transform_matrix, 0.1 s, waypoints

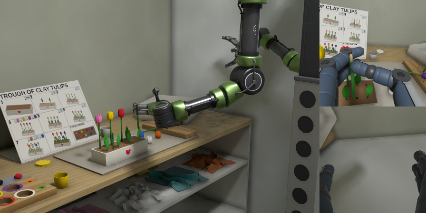R 572 -253 372, 99 -7 -12, 12 0 99, 126, tips 0 -75 146, 12 74 147, -12 74 147. L 431 436 213, 100 -3 -9, -2 -100 6, 0, tips 0 -21 123, 12 -23 148, -12 -26 149. Base. Camera -872 1472 611, 73 -64 -23, -66 -75 0
right matrix: 0.068 0.120 0.990 0.572 0.998 -0.003 -0.068 -0.253 -0.005 0.993 -0.120 0.372; gripper: 0.126; thumb: 0.000 -0.075 0.146; index: 0.012 0.074 0.147; middle: -0.012 0.074 0.147
left matrix: 0.087 -0.022 0.996 0.431 0.059 -0.998 -0.027 0.436 0.994 0.061 -0.086 0.213; gripper: 0.000; thumb: 0.000 -0.021 0.123; index: 0.012 -0.023 0.148; middle: -0.012 -0.026 0.149
base: 0.000 0.000 0.000

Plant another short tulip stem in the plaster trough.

right matrix: 0.069 0.120 0.990 0.572 0.998 -0.005 -0.069 -0.253 -0.004 0.993 -0.120 0.372
left matrix: 0.086 0.010 0.996 0.441 0.063 -0.998 0.005 0.481 0.994 0.062 -0.086 0.200; thumb: 0.000 -0.023 0.121; index: 0.012 -0.019 0.148; middle: -0.012 -0.022 0.148
